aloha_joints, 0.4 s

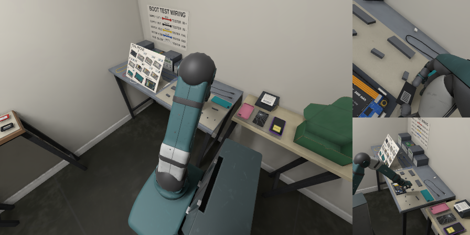R joints 81 27 115 -1 16, 168 -548 906, 17 -3 -99, -7 -100 2, 23, tips 17 20 107, 17 72 108, 6 44 67. Torso joints 592. Base. Head -59 50. Camera -21 106 1540, 33 -55 -77, -86 -51 0
[1.418, 0.463, 2.015, -0.020, 0.274, 0.24, 0.017, 0.020, 0.107, 0.017, 0.072, 0.108, 0.006, 0.044, 0.067, 0.592, 0.000, 0.000, 0.000, -1.035, 0.874]

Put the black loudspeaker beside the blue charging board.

[1.358, 0.298, 2.265, -0.117, 0.308, 0.08, 0.017, 0.024, 0.106, 0.017, 0.068, 0.107, 0.006, 0.044, 0.067, 0.592, 0.000, 0.000, 0.000, -1.033, 0.875]
